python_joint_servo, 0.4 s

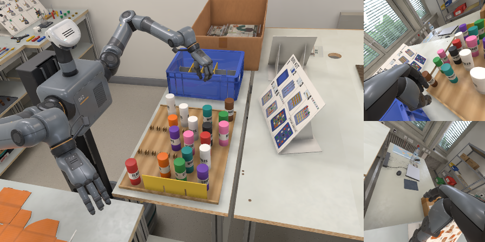R joints 77 119 -58 96 -86 78 -149, 482 -478 1228, -1 0 -100, 87 -49 -1, 96, tips 17 -13 122, 29 106 123, 6 107 125, -18 107 121. L joints 56 115 -51 123 109 -43 7, 529 356 1108, 6 -4 -100, -93 37 -7, 17, tips 17 -30 124, 25 -64 124, 6 -64 125, -13 -40 66. Torso joints 651. Camera 957 -864 1895, -33 70 -63, 93 36 -8
right.servo_j([1.349, 2.072, -1.008, 1.680, -1.494, 1.360, -2.608])
right.gripper.move(0.096)
right.move_thumb(0.017, -0.013, 0.122)
right.move_index(0.029, 0.106, 0.123)
right.move_middle(0.006, 0.107, 0.125)
right.move_ring(-0.018, 0.107, 0.121)
left.servo_j([0.974, 2.015, -0.884, 2.153, 1.899, -0.753, 0.116])
left.gripper.move(0.017)
left.move_thumb(0.017, -0.030, 0.124)
left.move_index(0.025, -0.064, 0.124)
left.move_middle(0.006, -0.064, 0.125)
left.move_ring(-0.013, -0.040, 0.066)
torso.move(0.651)

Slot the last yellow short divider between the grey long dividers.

right.servo_j([1.349, 2.072, -1.010, 1.680, -1.493, 1.358, -2.608])
left.servo_j([1.092, 1.737, -0.877, 2.209, 1.752, -0.857, 0.203])
left.move_ring(-0.013, -0.041, 0.066)
